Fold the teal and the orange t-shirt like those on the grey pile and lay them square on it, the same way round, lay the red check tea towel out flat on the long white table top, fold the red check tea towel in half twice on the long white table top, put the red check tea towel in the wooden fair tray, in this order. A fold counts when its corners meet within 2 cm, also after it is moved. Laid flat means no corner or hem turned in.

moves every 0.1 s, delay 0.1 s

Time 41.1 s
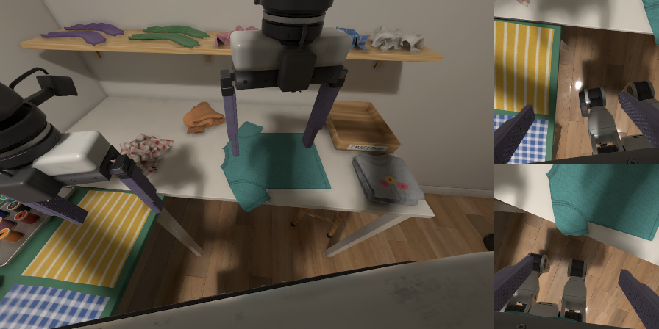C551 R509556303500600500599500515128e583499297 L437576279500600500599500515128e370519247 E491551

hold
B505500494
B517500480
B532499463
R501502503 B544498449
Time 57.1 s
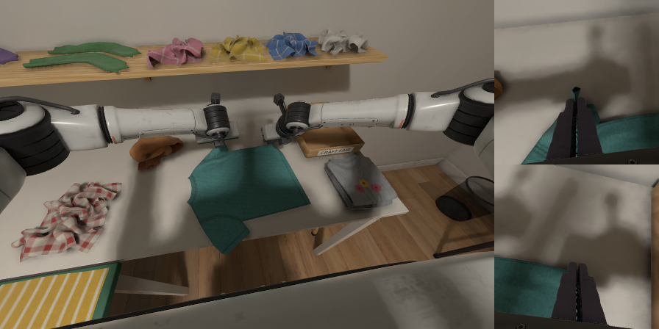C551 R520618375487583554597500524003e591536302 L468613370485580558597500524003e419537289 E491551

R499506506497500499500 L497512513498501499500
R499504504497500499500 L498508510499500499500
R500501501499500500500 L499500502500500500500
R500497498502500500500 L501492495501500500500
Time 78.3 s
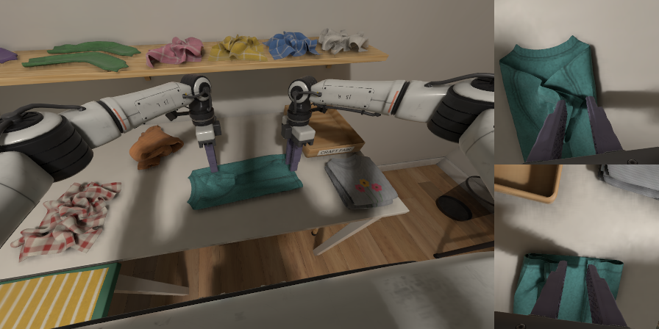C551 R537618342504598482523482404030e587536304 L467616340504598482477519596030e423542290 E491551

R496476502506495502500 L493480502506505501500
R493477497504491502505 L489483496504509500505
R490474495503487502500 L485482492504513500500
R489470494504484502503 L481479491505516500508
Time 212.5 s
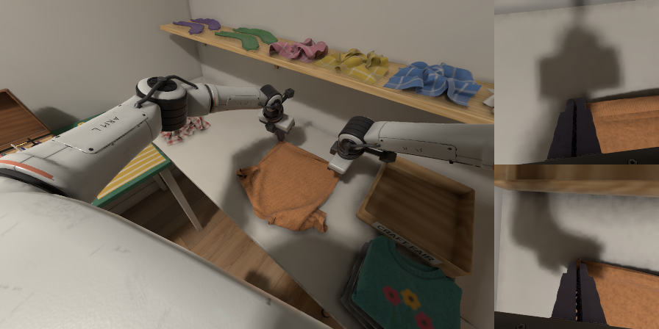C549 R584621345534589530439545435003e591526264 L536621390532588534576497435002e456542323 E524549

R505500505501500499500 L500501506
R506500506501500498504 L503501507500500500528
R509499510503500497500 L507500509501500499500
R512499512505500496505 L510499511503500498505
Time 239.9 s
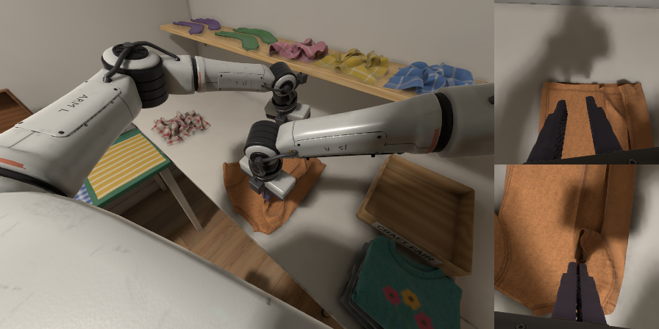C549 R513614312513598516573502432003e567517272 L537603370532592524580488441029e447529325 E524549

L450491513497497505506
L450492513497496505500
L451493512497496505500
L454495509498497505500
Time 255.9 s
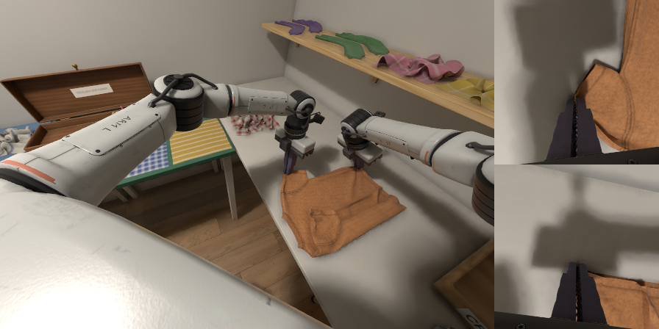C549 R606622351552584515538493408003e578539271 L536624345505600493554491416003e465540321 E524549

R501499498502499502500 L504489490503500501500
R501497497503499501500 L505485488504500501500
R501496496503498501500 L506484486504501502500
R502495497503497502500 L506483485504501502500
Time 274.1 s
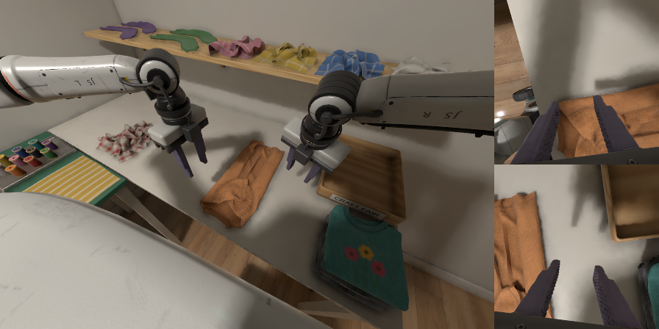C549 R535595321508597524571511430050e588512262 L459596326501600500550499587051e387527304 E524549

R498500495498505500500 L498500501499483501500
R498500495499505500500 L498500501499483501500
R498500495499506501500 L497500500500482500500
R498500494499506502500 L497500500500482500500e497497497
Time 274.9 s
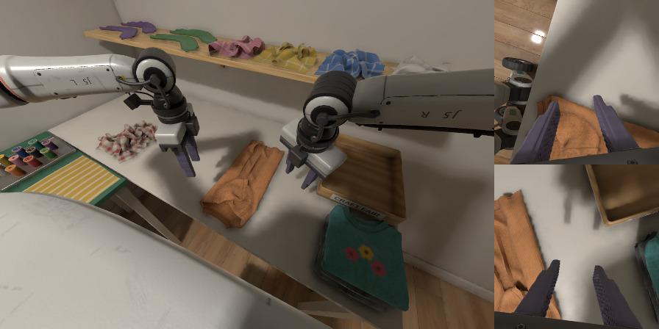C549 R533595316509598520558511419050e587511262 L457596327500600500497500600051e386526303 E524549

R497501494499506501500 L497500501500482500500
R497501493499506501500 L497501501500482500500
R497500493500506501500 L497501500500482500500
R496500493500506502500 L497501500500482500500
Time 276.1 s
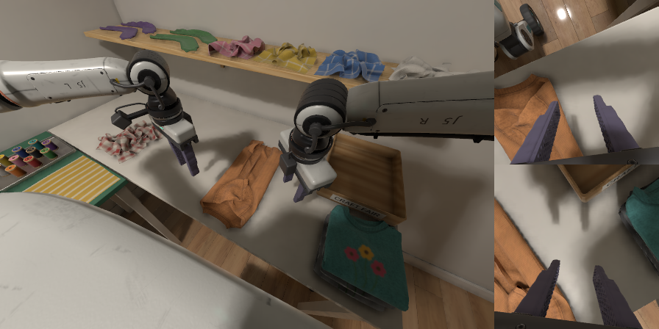C549 R528596307509599515531511406050e586510263 L453596327500600500425500566051e383528300 E524549

hold
R500501500 L500500500500500500500
hold
hold
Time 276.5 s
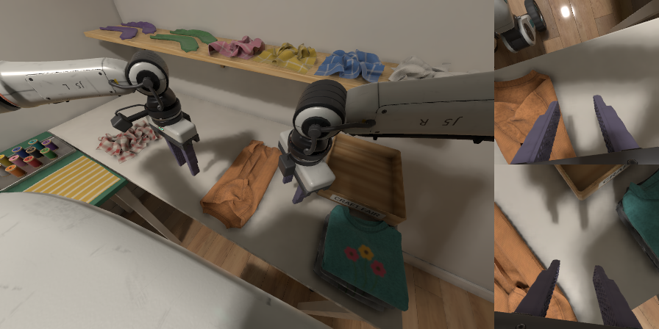C549 R527597307509599514530511405050e585510263 L453597327500600500421500561051e383528300 E524549

hold
R498500497499503501500 L500500500500493500500
R496500494499506501500 L499501499500485500500
R495501493500507501500 L499501499500482500500
R495501494500507501500 L499501499500482500500
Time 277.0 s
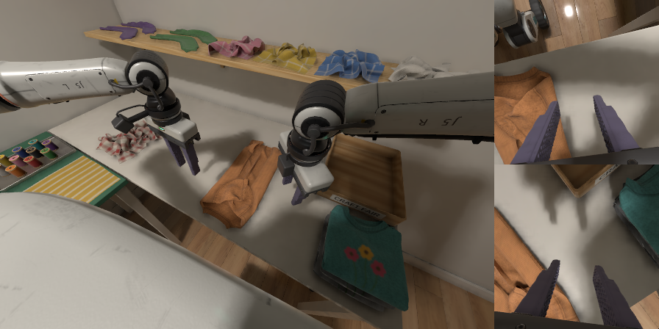C549 R527597305508599513525510404050e585510263 L453597327500600500415500552051e383528300 E524549

R495501494500507502500 L500501499500482500500
R494501494500508502500 L500502498500482500500
R493501493500508502500e496496500 L501502497500482500500
R492502493500508502500 L501502497500482500500
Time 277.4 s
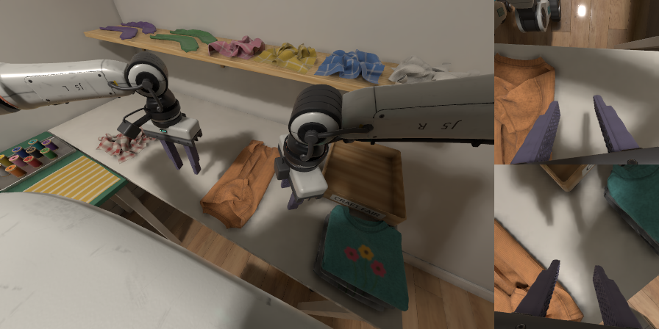C549 R524597303508599512514511402050e584509263 L453597326500600500404500527051e382528300 E524549

R492502493500508502500 L501502496500482500500e501497500
R491502494500508502500 L501502496500482500500
R490503494500508501500 L501502495500482500500
R489504494500508501500 L502503495500482500500
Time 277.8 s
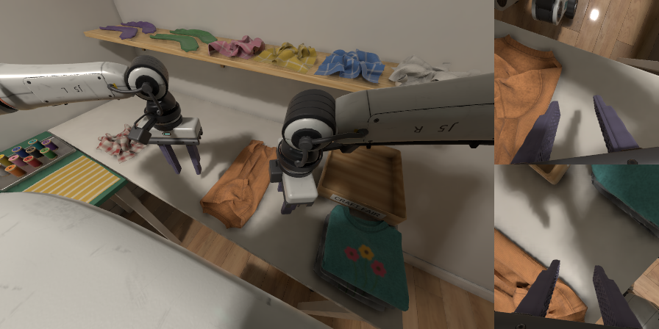C549 R521598300506599511501511401050e582508264 L453598325500600500400500499051e382528299 E524549

R488504494500509502500 L502503495500482500500
R488503495500509502500 L503504494500482500500
R488503495500508502500 L503504493500482500500
R488504496500508502500 L502504493500482500500
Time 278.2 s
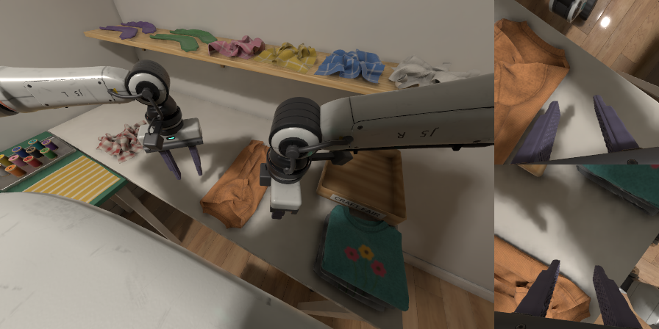C549 R516599297505599511488511401050e579508266 L454599323500600500404500472051e382528300 E524549

R487505496500508502500 L503505493500483500500
R486505496500508502500 L503506494500482500500
R486506497500508502500 L503506494500482500500
R486507498500508502500 L504506493500483500500
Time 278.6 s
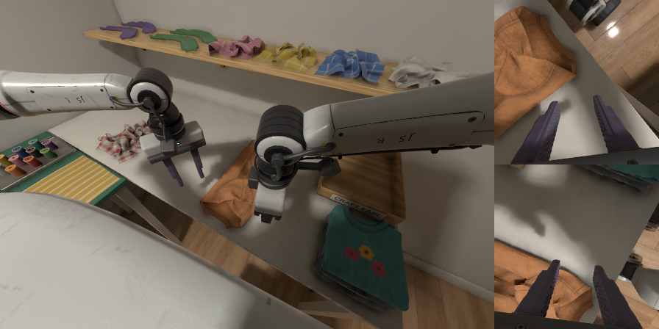C549 R510601295504599510476511404050e575509268 L455601320500600500415500447051e383529300 E524549

R485508498500508502500 L505508492500483499500
R483510499500508503500 L506510492501484497500
R480514500500508504500 L507514491501485497500e498501499
R478517501501507505500 L509518491501485497500e501501502
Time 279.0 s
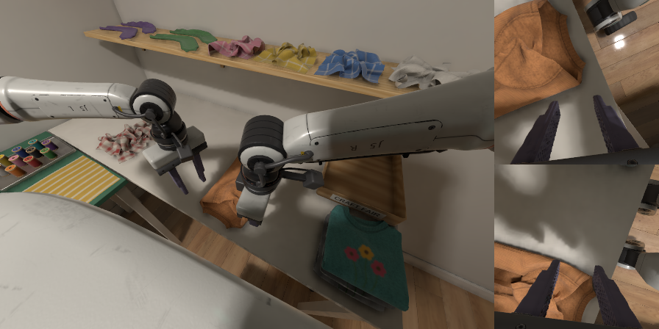C549 R503605295502600510464510407050e570511270 L457605316502600501432502427051e383530300 E524549

R476520502501507505500 L511519491501485497500e502503504
R477519502500507504500 L510519490501485497500e505505505
R486512501500504503500 L506512494501491498500
hold
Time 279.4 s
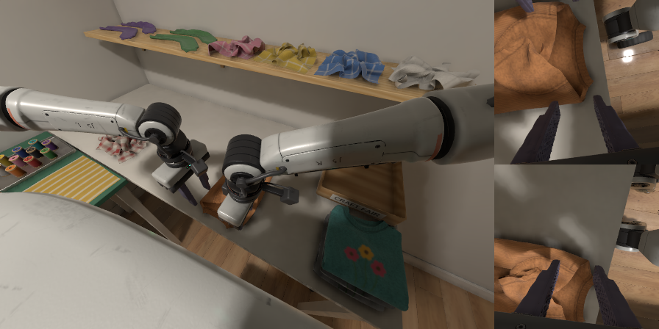C549 R493613295497599510453507412050e563517273 L461613312505600504450506414051e385531302 E524549

R500500500
L500500500
hold
R500503500 L500504500
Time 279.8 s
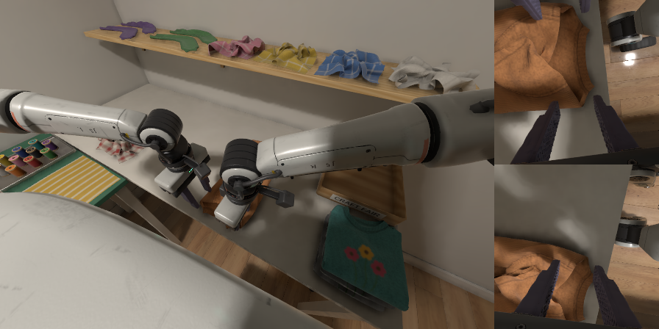C549 R492614295495599510452507413050e563518273 L462614312506600504452507412051e385531302 E524549

R500507499500500499500 L500508499
R500511499 L500511499
R501513499 L500512500
R501514498 L499514500
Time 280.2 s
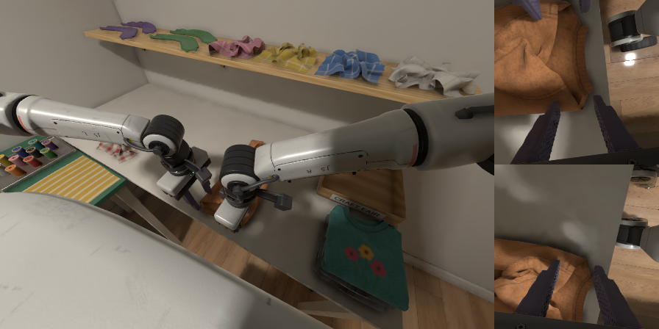C549 R492618295496599510452507413050e562519274 L462618312506600504452507412051e385532303 E524549

R500514498499500499500 L500514499
R500512499 L500512499
R500509500500500500497 L500509500500500500497
R501505500 L500505501
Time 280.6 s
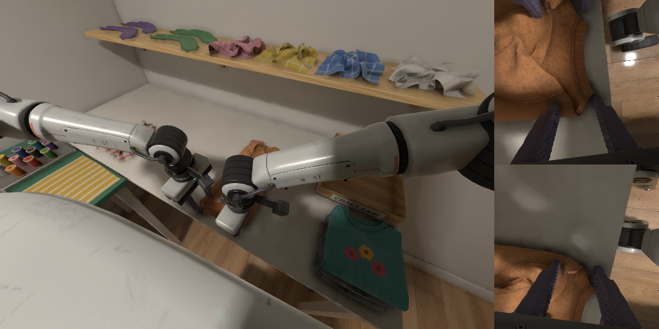C549 R492623295497600509452507413050e560523275 L462623311506600504452506412051e386534304 E524549

R501503501500500500492 L500503502501500499490
R502503502501500499500 L501503503501500499490
R503502504501500499494 L502503504501499499490
R503503505501500499500 L502503504501500500495
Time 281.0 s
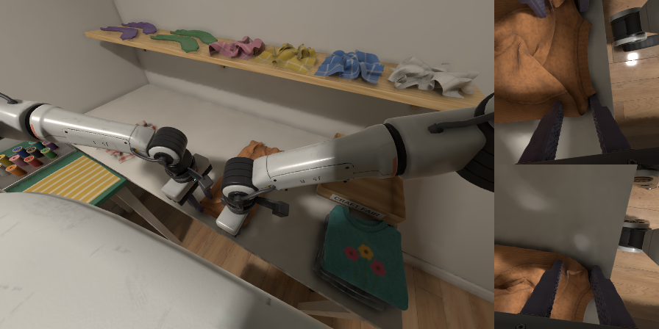C549 R492624295497599510452508413039e560523275 L462624312507600505452508412041e386534304 E524549

R503502504501501499492 L502503504501500499490
R503502505502501499500 L502503505501500498490
R502502503501500499497 L503503506502500498490
R503502504501500499500 L502503504502500499495
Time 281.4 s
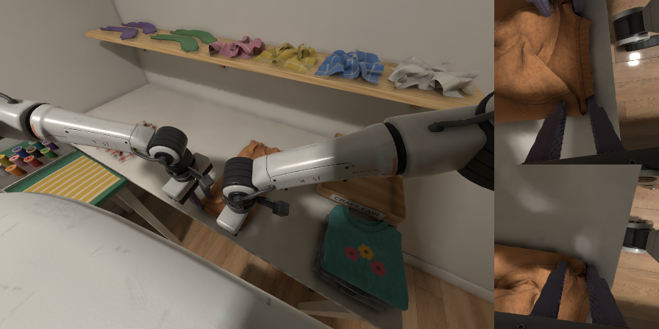C549 R493623296498599512452510413027e560523275 L463624313508600506452509413031e386534304 E524549

R503502504502500499495 L502503504502500499490
R503502504502500499500 L502503505502499498490
R502503503502500499495 L503503506503499498490
R503503504503500498500 L502503503503500498495
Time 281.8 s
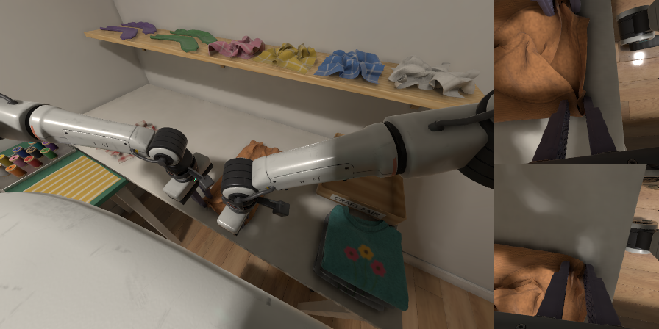C549 R494623297499599514452512413018e560522275 L463623314509599509453512412022e386535304 E524549

R502502504503500498494 L502503504503500498490
R503503505 L503503505502500498490
R503503504500500499496 L503504506501500499490
R503503505 L504504507
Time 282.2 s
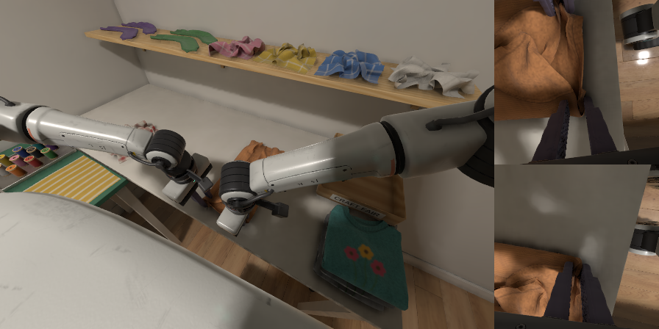C549 R494623299501598517452516414010e559521275 L464623315510599512453516413013e385535303 E524549

R502503503500501500500 L501504504500500500495
R502503502500501500495 L501504503500500499493
R502504502500500500495 L501504503500500499493
hold
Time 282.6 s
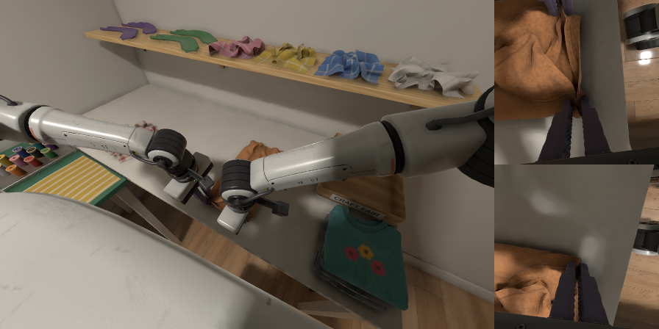C549 R494623299501598517452516414006e559521275 L464623316511599512453515413014e386535304 E524549

L501504503500500500494
L499504500
hold
hold
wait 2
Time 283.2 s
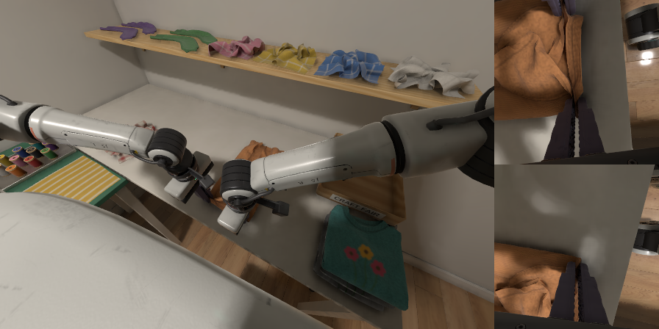C549 R494623299501598517452516414006e559521275 L465623316511599512453516413006e385535304 E524549

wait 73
R501500500 L498501498
R500496498 L497497497
R499492497 L497493496499500501490
R498489496499500500500 L496489495
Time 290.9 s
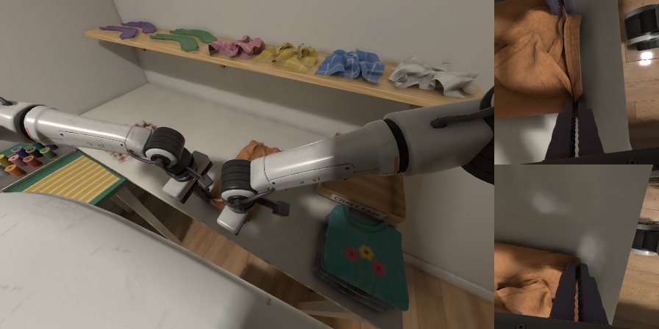C549 R494622298501598517452516414005e559521274 L464622315511599512453516413005e385535302 E524549

R498487495 L497487494
R498485495 L497485495
R497483494e500487497 L497484494e495493495
R497483493499500500500e500487497 L496483494
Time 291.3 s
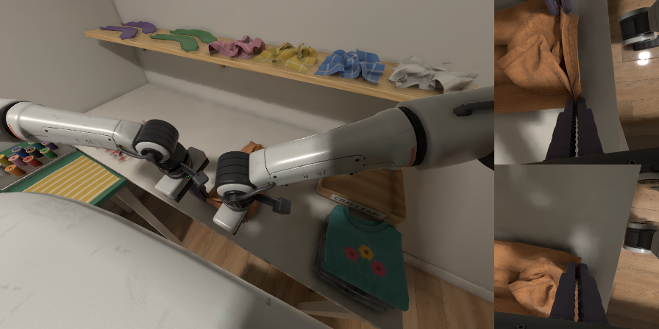C549 R493616296501599517452515414005e560517274 L463616313510599512453515413004e383534300 E524549

R497482494 L496482494499500501500
R497482495498500501500 L496481494498500501500
R497480494 L497480494498500501500
R497479494497500501500 L497480494497500502500
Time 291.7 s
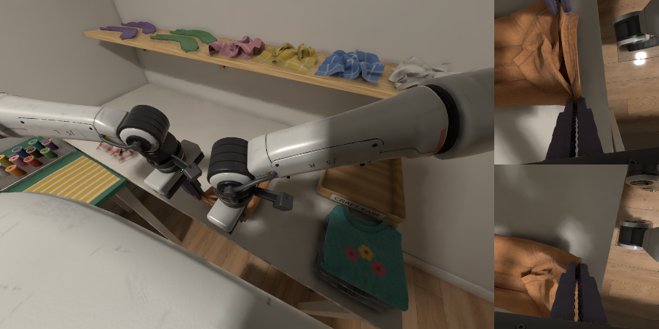C549 R492608294500599515452513413005e560513272 L461608310510599510453513413004e380531298 E524549

R497479494497500501500 L497479494497500502500
R497479495497500502500 L497479495497500502500
R497479494497499502500 L497479495497500502500
R498479495497499502500 L498479496497500502500
